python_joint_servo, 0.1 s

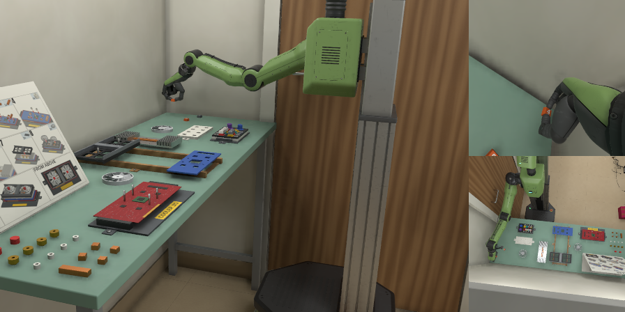R joints 56 13 51 -69 -3, 740 -324 71, -1 -16 -99, 99 -15 2, 5, tips 18 32 107, 18 60 108, 7 44 63, -10 42 57. Torso joints 624. Base. Camera -93 1656 454, 26 -92 -28, -96 -28 3
arm.servo_j([0.975, 0.229, 0.894, -1.211, -0.052])
arm.gripper.move(0.005)
arm.move_thumb(0.018, 0.032, 0.107)
arm.move_index(0.018, 0.060, 0.108)
arm.move_middle(0.007, 0.044, 0.063)
arm.move_ring(-0.010, 0.042, 0.057)
torso.move(0.624)
base.move(0.000, 0.000, 0.000)

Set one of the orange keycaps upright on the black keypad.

arm.servo_j([0.979, 0.231, 0.913, -1.235, -0.054])
arm.gripper.move(0.000)
arm.move_thumb(0.018, 0.037, 0.104)
arm.move_index(0.019, 0.053, 0.105)
arm.move_middle(0.007, 0.045, 0.063)
arm.move_ring(-0.010, 0.043, 0.056)
